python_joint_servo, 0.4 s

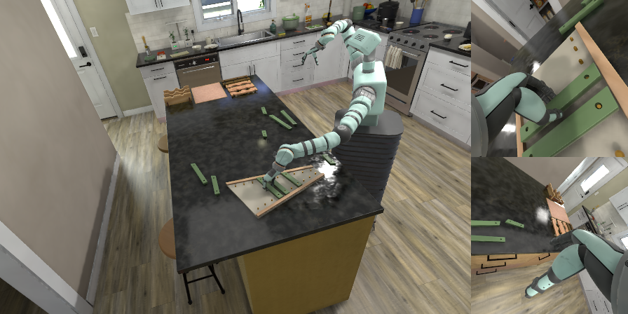R joints 144 77 -94 126 -112 104 -125, 378 -155 342, 0 0 -100, 98 -20 0, 81, tips 13 -10 103, 18 89 104, 3 90 105. L joints 31 80 -26 49 85 -59 49, 461 746 28, 4 -4 -100, -61 -80 1, 20, tips 13 -21 104, 19 -53 105, 3 -54 105. Torso joints 271. Base. Camera 199 1666 976, 33 -72 -61, -94 -33 -12
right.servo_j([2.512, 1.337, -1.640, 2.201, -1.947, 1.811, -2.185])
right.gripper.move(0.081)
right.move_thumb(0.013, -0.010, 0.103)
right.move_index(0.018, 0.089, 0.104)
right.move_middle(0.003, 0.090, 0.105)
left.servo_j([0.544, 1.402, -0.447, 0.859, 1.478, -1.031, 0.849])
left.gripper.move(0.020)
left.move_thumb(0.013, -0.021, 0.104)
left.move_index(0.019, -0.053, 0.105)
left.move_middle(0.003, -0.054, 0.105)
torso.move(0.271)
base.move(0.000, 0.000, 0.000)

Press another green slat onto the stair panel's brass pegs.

right.servo_j([2.511, 1.336, -1.640, 2.202, -1.947, 1.810, -2.184])
left.servo_j([0.545, 1.400, -0.446, 0.854, 1.478, -1.029, 0.843])
left.gripper.move(0.024)
left.move_thumb(0.013, -0.018, 0.105)
left.move_index(0.018, -0.055, 0.106)
left.move_middle(0.003, -0.056, 0.105)
